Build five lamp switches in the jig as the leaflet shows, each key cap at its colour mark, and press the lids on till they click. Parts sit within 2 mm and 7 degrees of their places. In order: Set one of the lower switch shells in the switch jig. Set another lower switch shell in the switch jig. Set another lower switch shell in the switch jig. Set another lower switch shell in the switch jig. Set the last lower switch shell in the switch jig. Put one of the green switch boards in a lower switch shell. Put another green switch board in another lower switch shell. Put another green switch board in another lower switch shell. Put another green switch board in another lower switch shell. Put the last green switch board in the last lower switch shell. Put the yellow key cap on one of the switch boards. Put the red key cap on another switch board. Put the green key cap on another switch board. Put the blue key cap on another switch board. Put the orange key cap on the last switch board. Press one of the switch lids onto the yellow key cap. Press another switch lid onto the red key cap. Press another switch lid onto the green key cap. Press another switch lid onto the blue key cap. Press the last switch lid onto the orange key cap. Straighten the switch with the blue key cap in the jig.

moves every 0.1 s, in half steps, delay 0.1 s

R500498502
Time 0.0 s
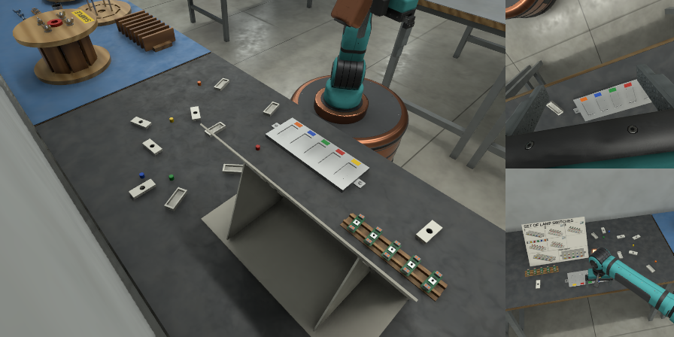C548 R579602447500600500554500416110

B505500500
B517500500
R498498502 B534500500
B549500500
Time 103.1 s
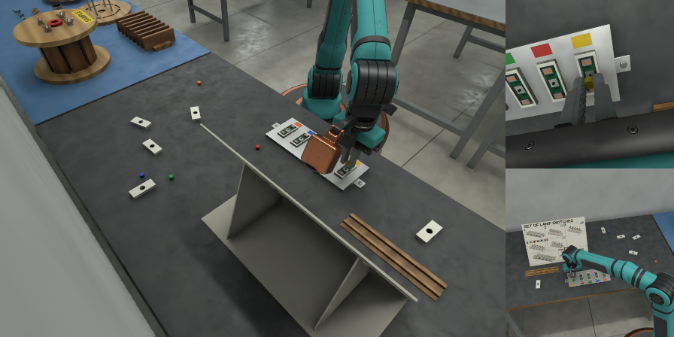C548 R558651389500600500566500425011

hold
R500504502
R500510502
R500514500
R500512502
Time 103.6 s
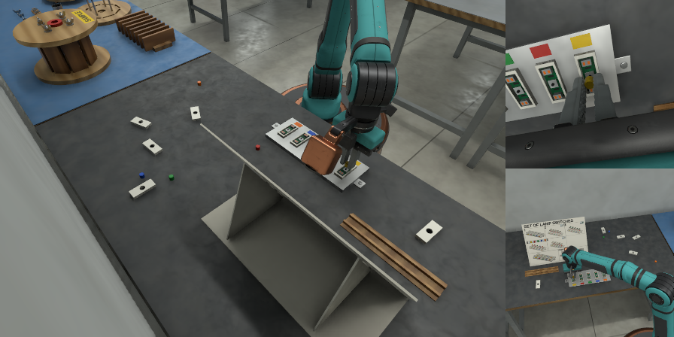C548 R558652389500600500566500425011

R500510502
R500508502
R500506502
hold
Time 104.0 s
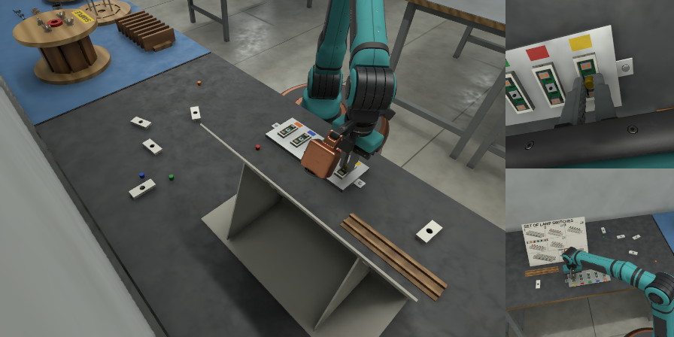C548 R558654389500600500566500425011

R500500502
hold
hold
R500500502500500500513
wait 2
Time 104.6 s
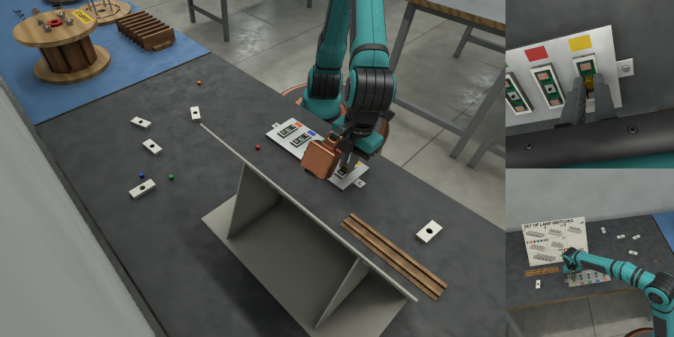C548 R558655389500600500566500425019

hold
R500490502
R500478502
R495462507
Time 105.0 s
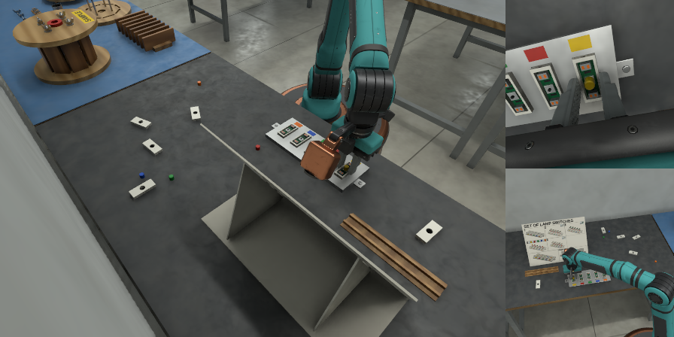C548 R558655389500600500566500425024

R485444517
R465440534500500500504
R438448555
R417466573
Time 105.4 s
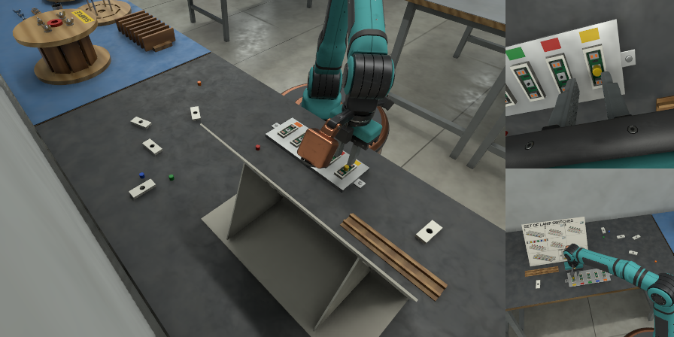C548 R555647392500600500566500425028

R404480581
R399490584
R396496581
R391498577
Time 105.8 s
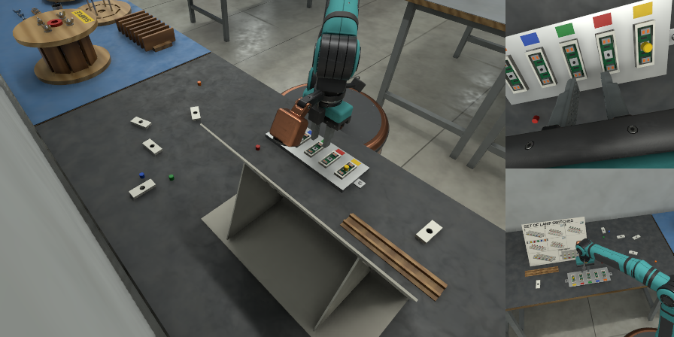C548 R540644404500600500566500425028

R388498572
R383498563
R379498549
R381502528
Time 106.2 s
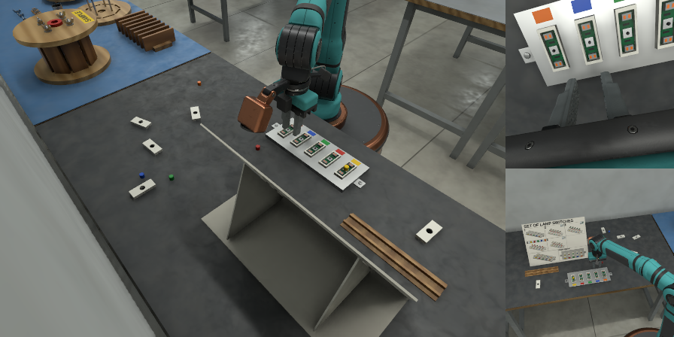C548 R522644415500600500566500425028

R391508502
R412518483
R441528474
R466532479
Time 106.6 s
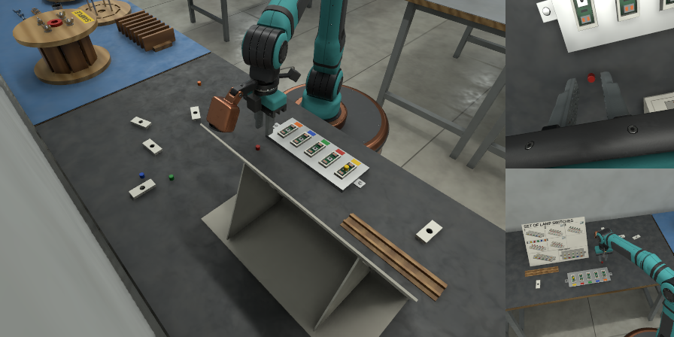C548 R505646415500600500566500425028

R486528488
R495518495
R500508500498500500500
hold
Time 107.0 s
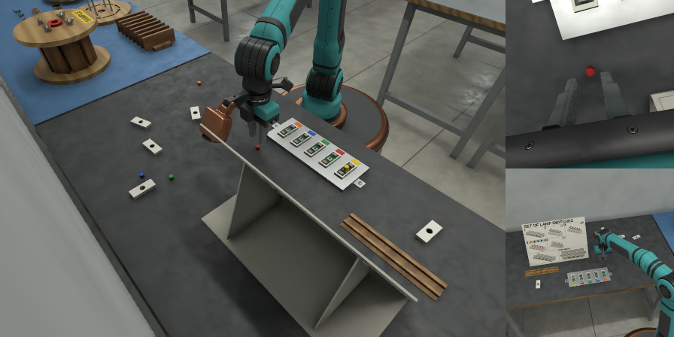C548 R502651413500600500566500425028

hold
hold
R500506502500498500500
R500516502500496500500
R500526502
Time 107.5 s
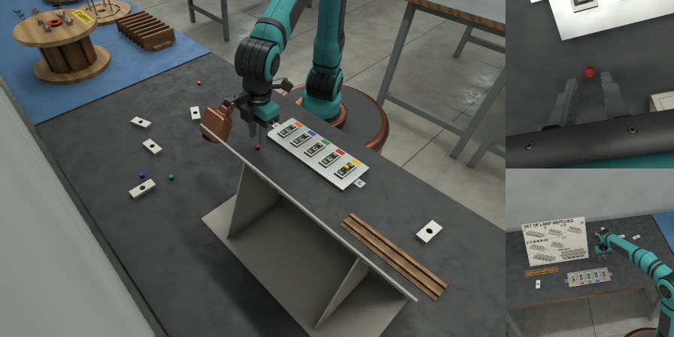C548 R502651413500600500567500425028

R500532502500496500500
R500530502
R502526502
R500518502
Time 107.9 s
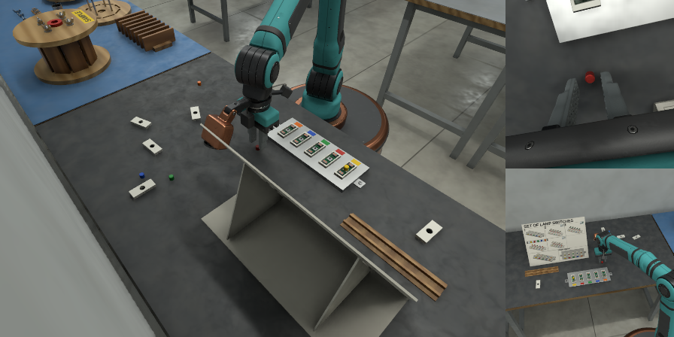C548 R502656413500600500568500427028

R500510502
hold
hold
R503498504500500500479
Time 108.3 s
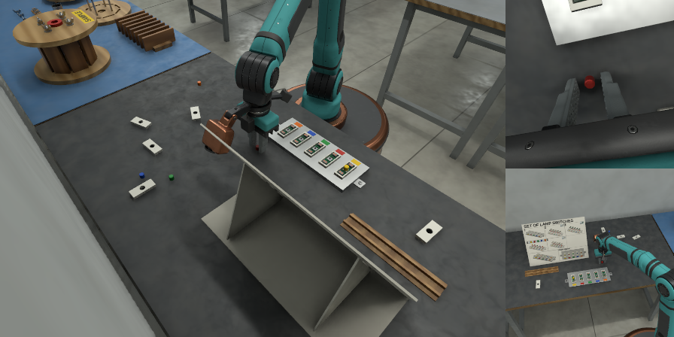C548 R502659413500600500568500427028

hold
hold
R500496502
hold
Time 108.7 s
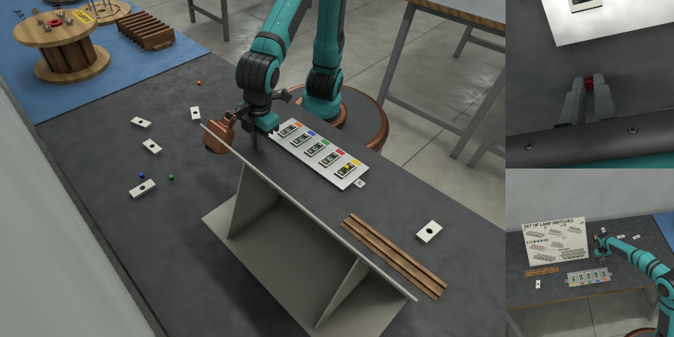C548 R502659413500600500568500427012

hold
R500486502498498500505
R501472504
R506448511
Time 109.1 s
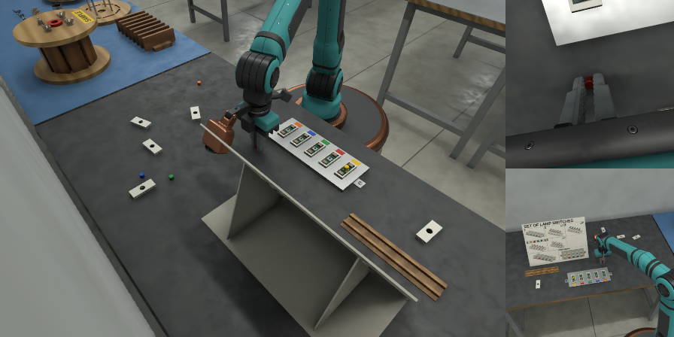C548 R502659413500600500569500427011

R518434519500500500500
R546430533500502500500
R575438538
R604454525500502500500
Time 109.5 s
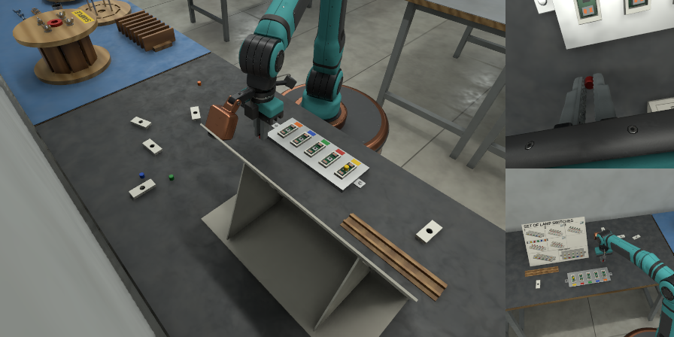C548 R506649416500600500569500427011

R618472502
R625488473502502500500
R624494452
R619498439500502498500
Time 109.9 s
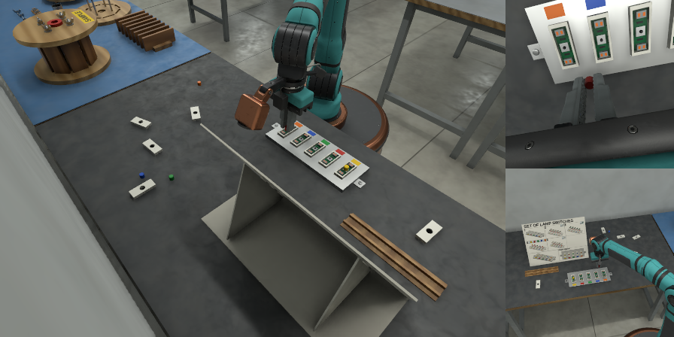C548 R524645416499600500568501427011

R614498432500502498500
R602504432
R590510436500502498500
R567522450
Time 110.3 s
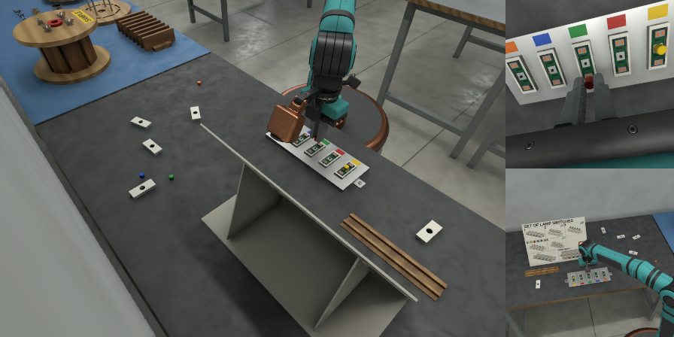C548 R542645405499600501567501426011

R545530466
R523530482
R511524492
R504512499
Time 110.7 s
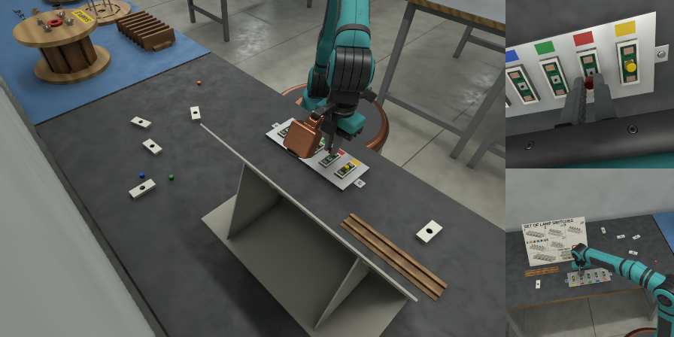C548 R549650399500600501567500426011

hold
R501500504
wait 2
R500504502
R500510502
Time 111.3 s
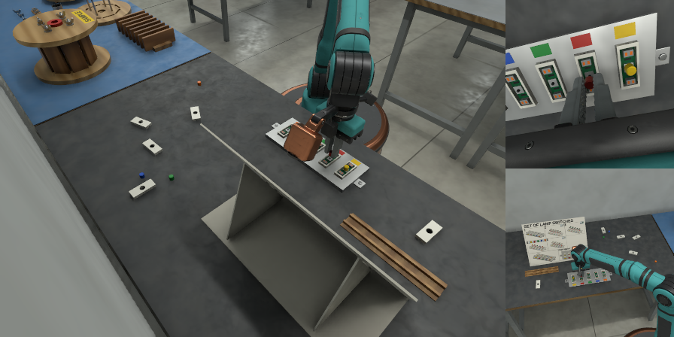C548 R550651399500600500567500426011

R500514502
R500512502
R500510502
R500508502
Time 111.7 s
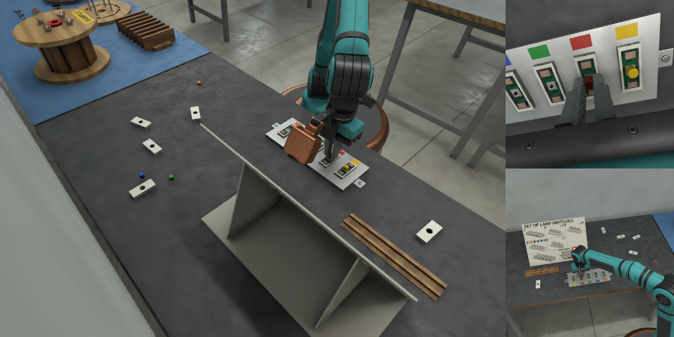C548 R550653399500600500567500426011

R500506502
R500504502
hold
hold
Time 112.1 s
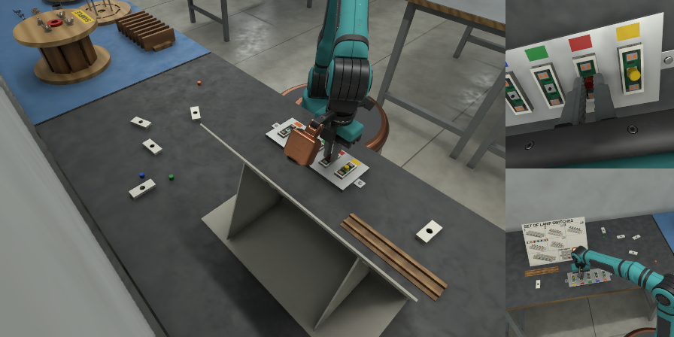C548 R550655399500600500567500426011

R500500502498500500513
hold
hold
hold
